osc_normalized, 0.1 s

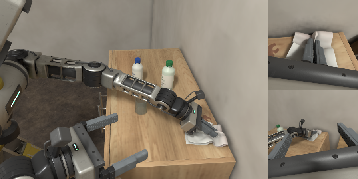R 447 -241 250, 88 47 -7, 47 -88 1, 110. L 757 -39 17, 80 -29 -53, -35 -94 0, 5. Camera 443 -560 610, 5 80 -60, 100 -7 0

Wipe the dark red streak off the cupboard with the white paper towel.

[0.000, 0.000, 0.000, 0.000, 0.000, 0.000, -1.00, 0.011, 0.063, 0.001, 0.015, 0.028, 0.026, 0.92]
